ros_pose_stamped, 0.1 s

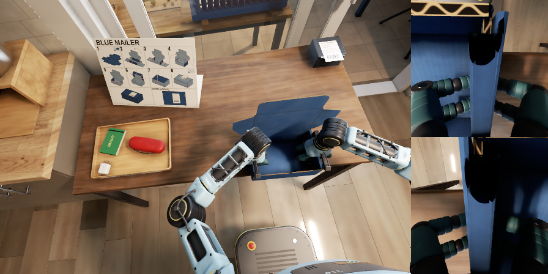R 462 -114 13, -1 1 -100, 2 100 1, 5, tips 19 -11 106, 19 10 106, -19 10 107, -19 -11 106. L 467 115 14, 0 0 -100, 2 100 0, 5, tips 19 12 107, 19 -9 106, -19 -10 106, -19 11 106. Base. Camera 228 236 859, 41 5 -91, -11 -99 -10
right_pose: {position: {x: 0.4621, y: -0.1137, z: 0.0126}, orientation: {x: -0.012, y: -1.000, z: -0.004, w: 0.003}}
right_gripper: {position: 0.0047}
right_thumb: {thumb_x: 0.0186, thumb_y: -0.0110, thumb_z: 0.1064}
right_index: {index_x: 0.0186, index_y: 0.0100, index_z: 0.1064}
right_middle: {middle_x: -0.0186, middle_y: 0.0097, middle_z: 0.1065}
right_ring: {ring_x: -0.0186, ring_y: -0.0106, ring_z: 0.1063}
left_pose: {position: {x: 0.4665, y: 0.1147, z: 0.0137}, orientation: {x: -0.008, y: -1.000, z: 0.002, w: 0.001}}
left_gripper: {position: 0.0047}
left_thumb: {thumb_x: 0.0185, thumb_y: 0.0115, thumb_z: 0.1065}
left_index: {index_x: 0.0186, index_y: -0.0093, index_z: 0.1065}
left_middle: {middle_x: -0.0186, middle_y: -0.0097, middle_z: 0.1063}
left_ring: {ring_x: -0.0186, ring_y: 0.0108, ring_z: 0.1065}
base: {forward: 0.0000, left: 0.0000, turn_left: 0.000}

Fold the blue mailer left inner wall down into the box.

right_pose: {position: {x: 0.4617, y: -0.1129, z: 0.0140}, orientation: {x: -0.010, y: -1.000, z: 0.001, w: 0.003}}
right_gripper: {position: 0.0000}
right_thumb: {thumb_x: 0.0186, thumb_y: -0.0079, thumb_z: 0.1041}
right_index: {index_x: 0.0186, index_y: 0.0034, index_z: 0.1010}
right_middle: {middle_x: -0.0186, middle_y: 0.0037, middle_z: 0.1015}
right_ring: {ring_x: -0.0186, ring_y: -0.0031, ring_z: 0.1006}
left_pose: {position: {x: 0.4668, y: 0.1137, z: 0.0158}, orientation: {x: -0.008, y: -1.000, z: 0.000, w: 0.001}}
left_gripper: {position: 0.0000}
left_thumb: {thumb_x: 0.0185, thumb_y: 0.0076, thumb_z: 0.1036}
left_index: {index_x: 0.0186, index_y: -0.0034, index_z: 0.1014}
left_middle: {middle_x: -0.0186, middle_y: -0.0042, middle_z: 0.1020}
left_ring: {ring_x: -0.0186, ring_y: 0.0033, ring_z: 0.1011}
base: {forward: 0.0001, left: 0.0001, turn_left: 0.000}
